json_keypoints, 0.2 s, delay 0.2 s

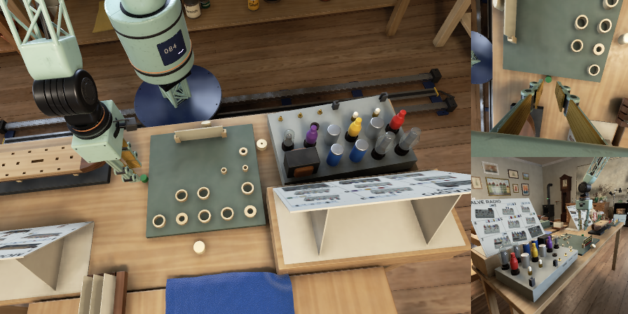R 580 -447 90, 1 1 -100, 79 -62 0, 35. Base. Camera 1109 -459 880, -39 27 -88, 68 73 -8
{"arm": {"points": [578.7, -448.2, 210.5, 558.2, -430.4, 90.4, 601.2, -464.0, 90.5]}, "base": [0.0, 0.0, 0.000]}

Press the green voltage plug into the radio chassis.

{"arm": {"points": [578.2, -447.9, 188.3, 556.9, -432.1, 68.1, 600.1, -465.5, 68.5]}, "base": [0.0, -0.1, 0.000]}
